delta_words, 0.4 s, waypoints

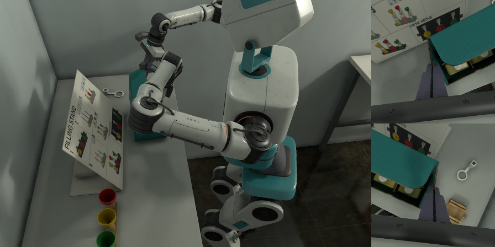R -184 874 1148, -34 93 -13, -47 -4 88, 2. L -142 878 918, -36 93 1, 13 4 99, 2. Base. Camera 1041, 0 71 70, 100 0 0

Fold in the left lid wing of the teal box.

R right 11 down 11 near 15 tipnear 4 cw 15 tipleft 4 close 2 L right 6 down 7 away 19 tipaway 2 ccw 15 tipleft 5 close 2 B500500500
